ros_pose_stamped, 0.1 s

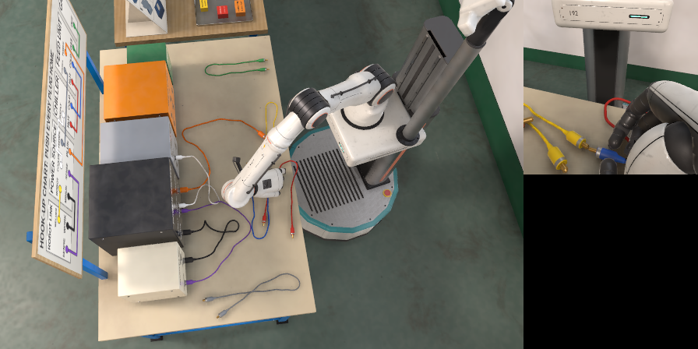R 474 60 3, -12 -51 -85, -98 22 1, 5, tips 24 47 154, 25 86 157, 9 62 105, -14 57 94, -30 55 85. Base. Camera 763 695 1683, -15 -35 -93, -94 33 3
pose: {position: {x: 0.4736, y: 0.0603, z: 0.0027}, orientation: {x: 0.602, y: -0.749, z: 0.169, w: 0.217}}
gripper: {position: 0.0054}
thumb: {thumb_x: 0.0243, thumb_y: 0.0474, thumb_z: 0.1545}
index: {index_x: 0.0253, index_y: 0.0863, index_z: 0.1568}
middle: {middle_x: 0.0091, middle_y: 0.0621, middle_z: 0.1053}
ring: {ring_x: -0.0141, ring_y: 0.0571, ring_z: 0.0940}
little: {little_x: -0.0300, little_y: 0.0553, little_z: 0.0846}
base: {forward: 0.0000, left: 0.0000, turn_left: 0.000}

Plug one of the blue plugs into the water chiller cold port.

pose: {position: {x: 0.4739, y: 0.0603, z: 0.0028}, orientation: {x: 0.602, y: -0.749, z: 0.170, w: 0.218}}
gripper: {position: 0.0024}
thumb: {thumb_x: 0.0243, thumb_y: 0.0494, thumb_z: 0.1545}
index: {index_x: 0.0252, index_y: 0.0834, index_z: 0.1569}
middle: {middle_x: 0.0090, middle_y: 0.0621, middle_z: 0.1058}
ring: {ring_x: -0.0142, ring_y: 0.0564, ring_z: 0.0936}
little: {little_x: -0.0299, little_y: 0.0554, little_z: 0.0838}
base: {forward: 0.0002, left: 0.0000, turn_left: 0.000}
